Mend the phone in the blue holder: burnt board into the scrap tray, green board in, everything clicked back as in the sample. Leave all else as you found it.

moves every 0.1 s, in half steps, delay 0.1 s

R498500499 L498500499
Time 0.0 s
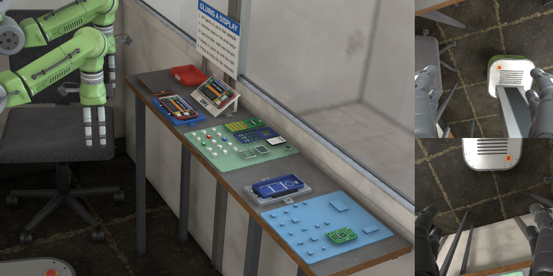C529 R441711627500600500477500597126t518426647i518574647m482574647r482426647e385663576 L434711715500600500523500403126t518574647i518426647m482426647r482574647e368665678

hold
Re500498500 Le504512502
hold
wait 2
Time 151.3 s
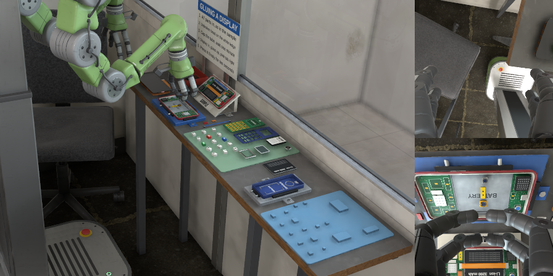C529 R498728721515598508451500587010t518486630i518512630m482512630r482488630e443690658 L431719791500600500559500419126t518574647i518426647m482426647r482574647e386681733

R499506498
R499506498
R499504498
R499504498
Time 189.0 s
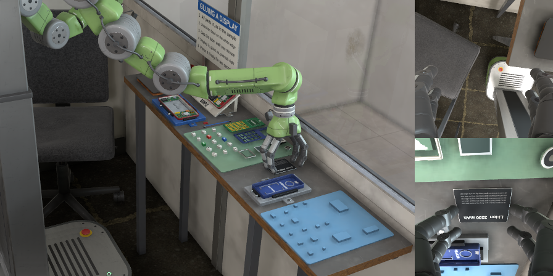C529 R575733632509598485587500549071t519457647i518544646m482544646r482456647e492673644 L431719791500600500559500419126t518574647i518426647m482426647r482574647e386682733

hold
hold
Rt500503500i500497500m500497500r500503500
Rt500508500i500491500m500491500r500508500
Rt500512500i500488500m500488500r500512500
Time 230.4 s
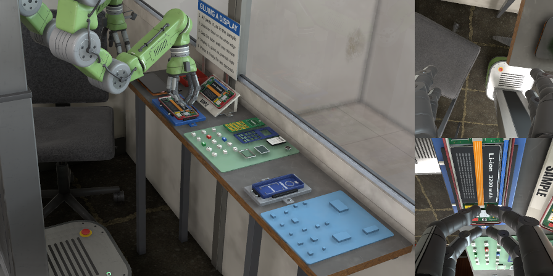C529 R499725712512597478588500548006t518489647i518511647m482510647r482489647e448683667 L431719791500600500559500419126t518574647i518426647m482426647r482574647e386682734

R488498604520500509500e527486554
R488498604520500509500
R489498600518500509500
R492504589516500508500
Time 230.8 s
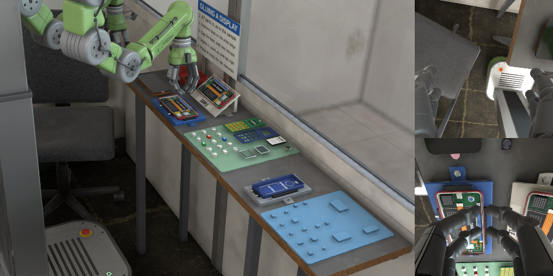C529 R497725732506599489588500548006t518489647i518511647m482510647r482489647e453681676 L431719791500600500559500419126t518574647i518426647m482426647r482574647e386682734

R493514575515500506500
R495524550511500505500
R497530528508500502500
R497520512506500501500
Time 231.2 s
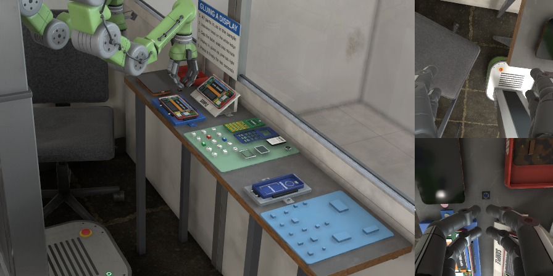C529 R495728749500600498588501548006t518489647i518511647m482510647r482489647e456680685 L431719792500600500559500419126t518574647i518426647m482426647r482574647e386682734

hold
hold
hold
hold
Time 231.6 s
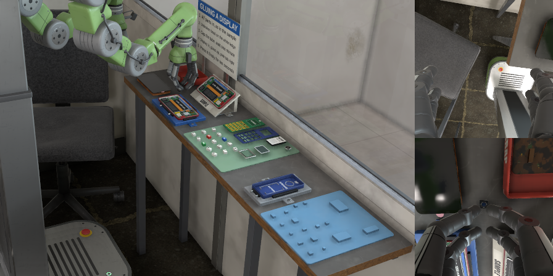C529 R495731751500600500588500548006t518489647i518511647m482510647r482489647e456681685 L431719791500600500559500419126t518574647i518426647m482426647r482574647e386682734

R501510496
R501518496500500498500
R500516498
R499510498
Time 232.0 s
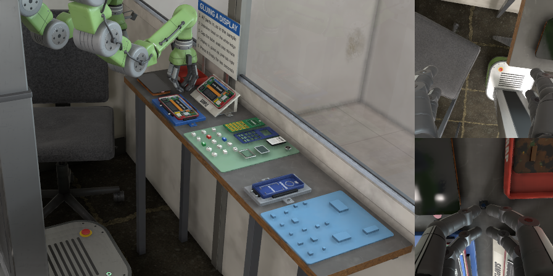C529 R495733751500600500588500548006t518489647i518511647m482510647r482489647e456682685 L431719791500600500559500419126t518574647i518426647m482426647r482574647e386682734

R499506498
R499504498
hold
hold
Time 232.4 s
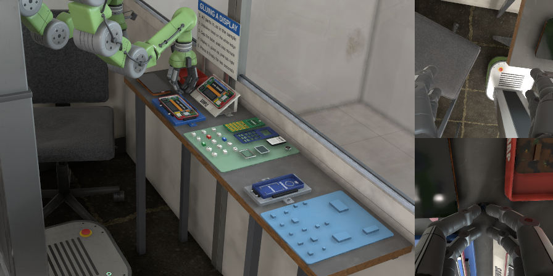C529 R495735751501600500588499548006t518489647i518511647m482510647r482489647e456682685 L431719791500600500559500419126t518574647i518426647m482426647r482574647e386682734

Rt500501500m500497500r500503500
Rm500495500r500505500
Rm500495500r500505500
Rt500502499i500498499m500499499r500501499
Rt500507497i500490496m500493496r500507496
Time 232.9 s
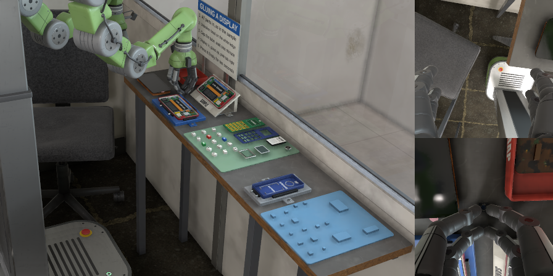C529 R495735751501600500588499548006t518489647i518511647m482507647r482493647e456682685 L431719791500600500559500419126t518574647i518426647m482426647r482574647e386682734

hold
Rt500506498i500492497m500492497r500508497
Ri500491497m500491496r500509496
Rt500506498i500490496m500490496r500510496
R500496498t500507497i500489495m500489495r500511495
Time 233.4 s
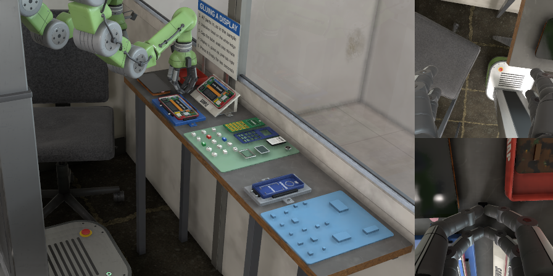C529 R495735751501600500588499548000t518493646i518508646m482506646r482494646e456682685 L431719791500600500559500419126t518574647i518426647m482426647r482574647e386682734

R499490498t500508496i500488494m500488494r500513494
R499482498t500509495i500486493m500486493r500514493
R499482498
R500488498t500511495i500484492m500484492r500516492
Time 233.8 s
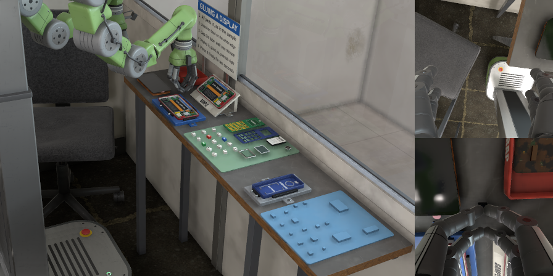C529 R495732751501600500588499548000t518493646i518508646m482505645r482494646e456682685 L431719791500600500559500419126t518574647i518426647m482426647r482574647e386682734

Rt500512494i500483491m500483491r500517491
Ri500481490m500482490r500518490
Rt500513493i500480489m500481489r500519489
R499496498
R501484488
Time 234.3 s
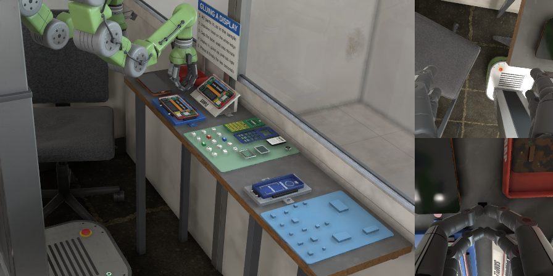C529 R495731751501600500588499548000t518493646i518508646m482505645r482495645e456681685 L431719791500600500559500419126t518574647i518426647m482426647r482574647e386682734

R504470474
R512472453
R517482432
R522490415
